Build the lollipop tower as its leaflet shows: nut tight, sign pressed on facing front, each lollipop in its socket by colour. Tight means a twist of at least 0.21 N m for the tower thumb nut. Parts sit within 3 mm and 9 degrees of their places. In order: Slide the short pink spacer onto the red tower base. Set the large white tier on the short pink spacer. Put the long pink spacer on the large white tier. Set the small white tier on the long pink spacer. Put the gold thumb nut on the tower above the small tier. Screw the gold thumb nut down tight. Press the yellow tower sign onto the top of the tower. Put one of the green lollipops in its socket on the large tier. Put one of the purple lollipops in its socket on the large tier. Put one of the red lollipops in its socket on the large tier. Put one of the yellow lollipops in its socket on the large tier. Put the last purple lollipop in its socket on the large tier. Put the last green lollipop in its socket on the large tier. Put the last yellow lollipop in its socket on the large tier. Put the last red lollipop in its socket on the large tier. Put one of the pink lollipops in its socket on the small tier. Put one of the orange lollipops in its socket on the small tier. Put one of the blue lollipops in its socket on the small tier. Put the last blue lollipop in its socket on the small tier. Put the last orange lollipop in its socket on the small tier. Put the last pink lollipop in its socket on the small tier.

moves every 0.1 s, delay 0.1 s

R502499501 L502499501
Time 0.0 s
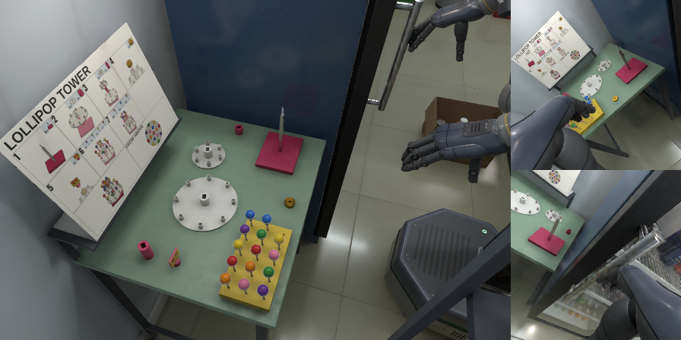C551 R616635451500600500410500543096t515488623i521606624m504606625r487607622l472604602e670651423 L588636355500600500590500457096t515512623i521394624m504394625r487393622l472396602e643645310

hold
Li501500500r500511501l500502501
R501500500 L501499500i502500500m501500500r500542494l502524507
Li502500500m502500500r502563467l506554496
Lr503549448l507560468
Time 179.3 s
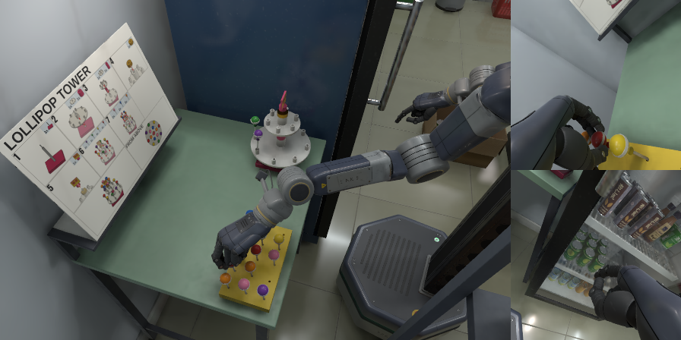C551 R636715468500600500413500549000t533578595i529610622m506540564r490537559l478538555e724626434 L485696337485593467591526532017t515470624i523438626m506436625r490460561l479461555e593657378

L501483500
L502476500500501500500m500504498r500499497l500499498
L506466503500506500500
L512458508500511501500
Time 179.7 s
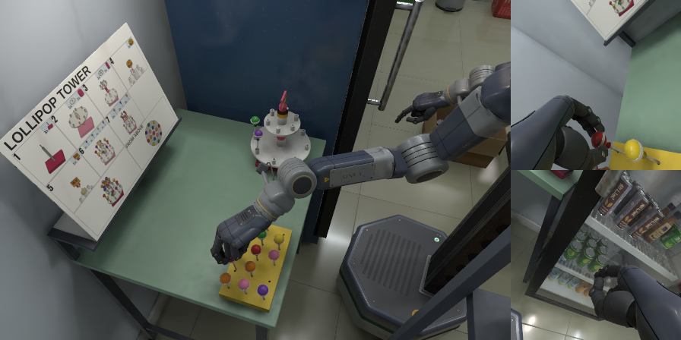C551 R636715468500600500413500549000t533578595i529610622m506540564r490537559l478538555e724626434 L486686338484593468592526528017t515470624i523438626m506436625r490459558l478460553e594657378

L521458519500517501500t500490497i500505498r500499499l500499499
L527462532501522501500t501488496i499506497m500505498
L529472543501523501500t501486496i499507498m500506498r500499499l500499499
L528482551501521501500i499507498r500499499
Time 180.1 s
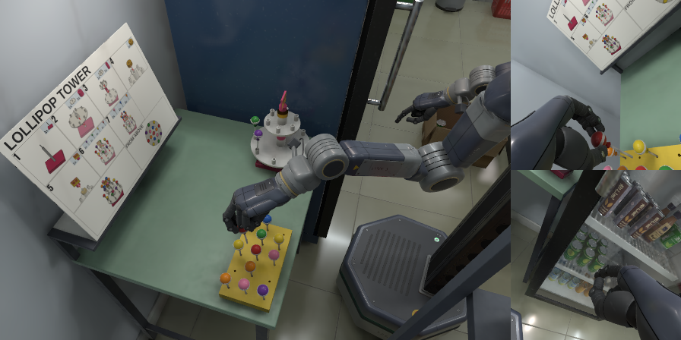C551 R636715468500600500413500549000t533578595i529610622m506540564r490537559l478538555e724626434 L498669354472593476596528496017t515469624i524438625m506436625r490458556l478458551e605660373

L524490555501519501500
L521496557501518500500r499499499
L519501558501516500500
L517505558501514501500
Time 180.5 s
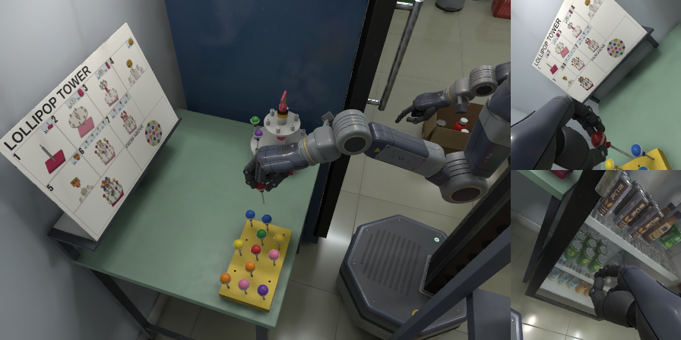C551 R636715468500600500413500549000t533578595i529610622m506540564r490537559l478538555e724626434 L505667376466593484592529474017t515469624i524438625m506436625r490457556l478458551e615661367

L515508558501513501500
L514509559501513500500t501492498i499505498m500505498
L512512558501512500500
L510514555501511500500
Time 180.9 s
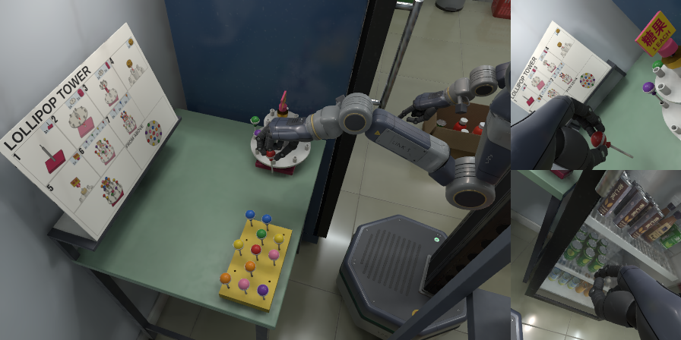C551 R636715468500600500413500549000t533578595i529610622m506540564r490537559l478538555e724626434 L511671403463592491585530457017t515469624i524438625m506436625r489457556l478458551e617661365

L507514544501509500500i499505499
L505513530501507501500m500504499
L503508515501504501500
hold
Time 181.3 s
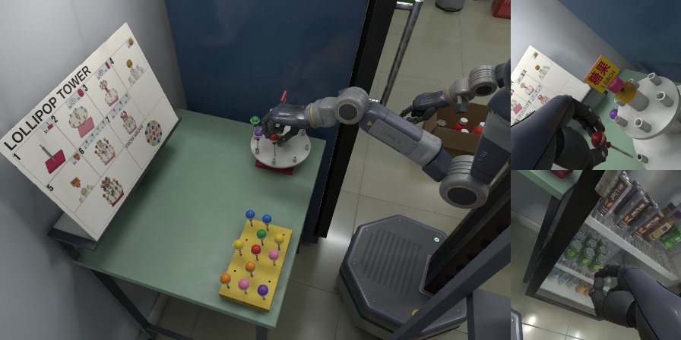C551 R636715468500600500413500549000t533578595i529610622m506540564r490537559l478538555e724626434 L513677417461592496580531449017t515469624i524438625m506436625r489457556l478458551e616661365

hold
hold
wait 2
L500500499
hold
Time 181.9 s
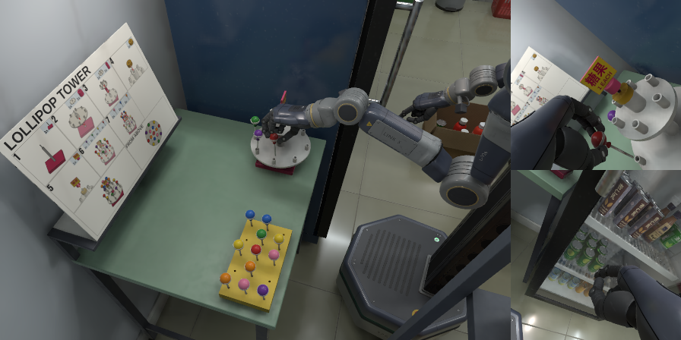C551 R636715468500600500413500549000t533578595i529610622m506540564r490537559l478538555e724626434 L513677417461592497580532449017t515469624i524438625m506436625r489457556l478458551e616661365

hold
L500499499
hold
L501498499
L501494500
L501491501
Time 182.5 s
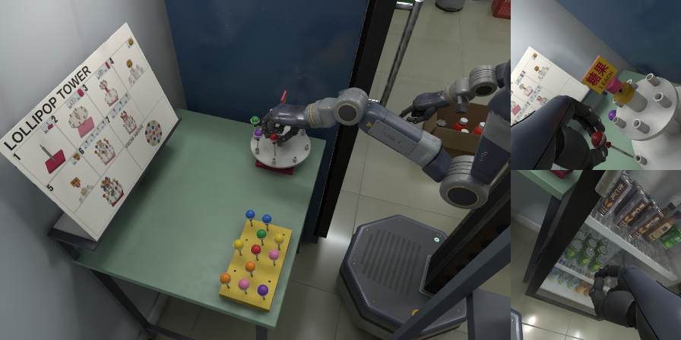C551 R636715468500600500413500549000t533578595i529610622m506540564r490537559l478538555e724626434 L513676417461592497580532449017t515469624i524438625m506436625r489457556l478458551e615661366

L501493501
hold
hold
hold
L501501500
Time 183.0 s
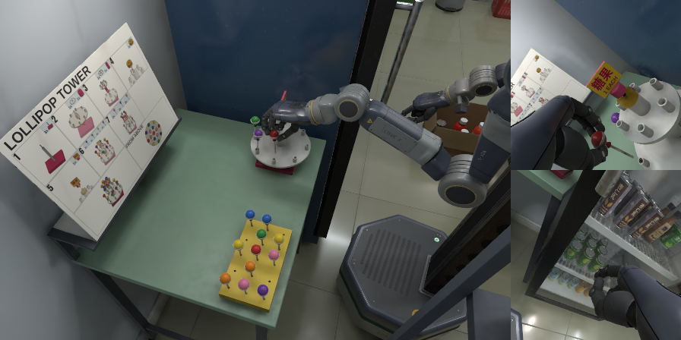C551 R636715468500600500413500549000t533578595i529610622m506540564r490537559l478538555e724626434 L513674418461592497580532449017t515469624i524438625m506436625r489457556l478458551e615661366

L502503500500500502500
L503504499499500504500
L504505500499500504500
L504505500500501504500
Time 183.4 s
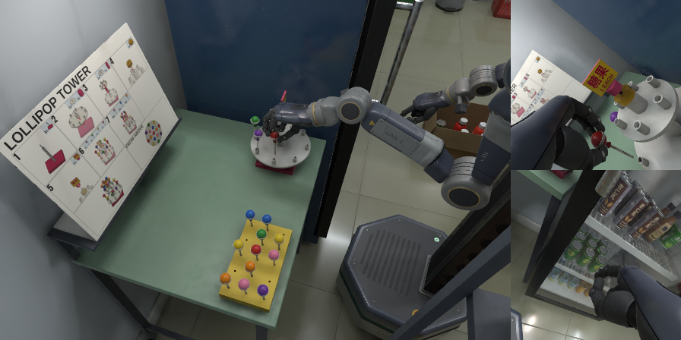C551 R636715468500600500413500549000t533578595i529610622m506540564r490537559l478538555e724626434 L514676418457590496579534449017t515469624i524438625m506436625r489457556l478458551e617661364

L503505500
L502505500
L501505500
L500505499
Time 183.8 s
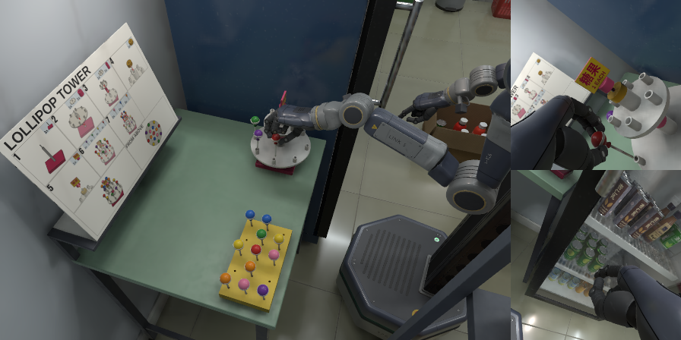C551 R636715468500600500413500549000t533578595i529610622m506540564r490537559l478538555e724626434 L514678418456590496577536448017t515469624i524438625m506436625r489457556l478458551e618661362

L500505499
L498505499
L498504499
L499504499
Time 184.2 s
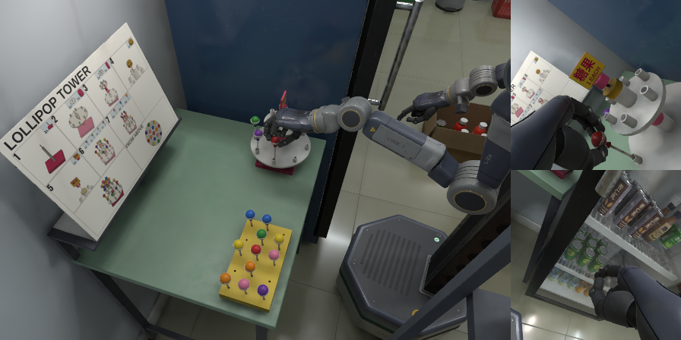C551 R636715468500600500413500549000t533578595i529610622m506540564r490537559l478538555e724626434 L514681418456590496577536448017t515469624i524438625m506436625r489457556l478458551e618661362

L501505500
L502505500
L502505500
L501505499
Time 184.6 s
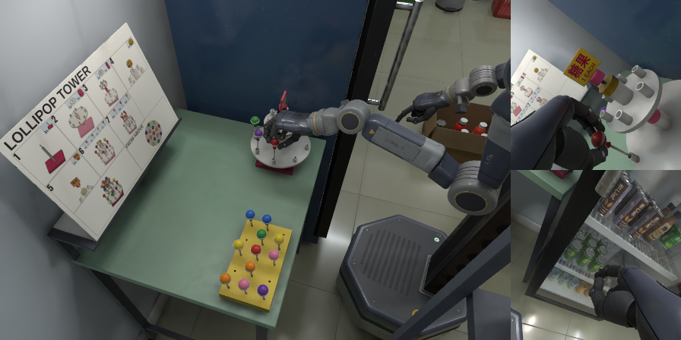C551 R636715468500600500413500549000t533578595i529610622m506540564r490537559l478538555e724626434 L514683418456590496577536448017t515469624i524438625m506436625r489457556l478458551e619661361

L501505499
L501504500
hold
hold
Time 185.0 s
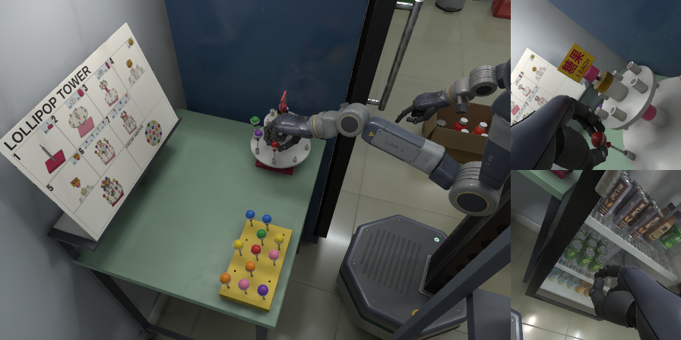C551 R636715468500600500413500549000t533578595i529610622m506540564r490537559l478538555e724626434 L514685418456590496577536448017t515469624i524438625m506436625r489457556l478458551e619661361

Lt502491498
L500499499t501496499i499503499m500502499
Lt499500500i500499500m500499500
Lt499502500i500498500m500498500
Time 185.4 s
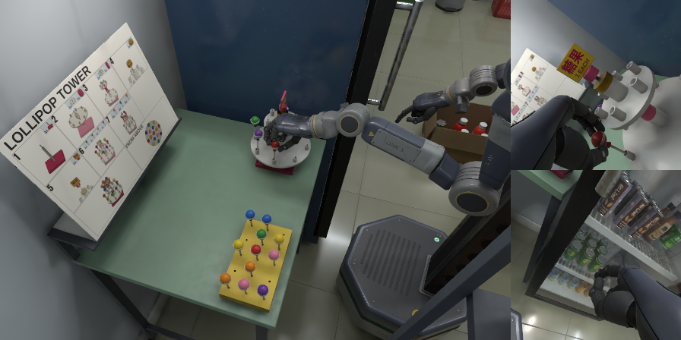C551 R636715468500600500413500549000t533578595i529610622m506540564r490537559l478538555e724626434 L514685418456590496577536448019t515470624i524437625m506436625r489457556l478458551e619661361

Lt500503500i500497500m500497500
Lt500504500i500496500m500496500
Lt500506500i500493500m500495500r500501502l500501502
Lm500496500r500501504l501502503
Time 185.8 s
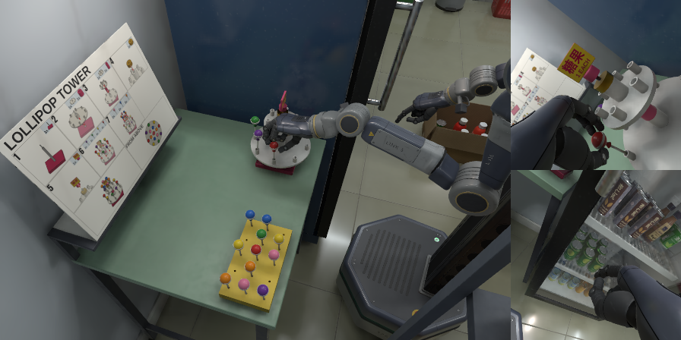C551 R636715468500600500413500549000t533578595i529610622m506540564r490537559l478538555e724626434 L514685418456590496577536448028t514475624i524432625m506431625r490458556l478459552e619661361

Lr501503505l501502505
Lr500501506l500500504
Lr500500504l500500502
L501499500r500499503l500500502
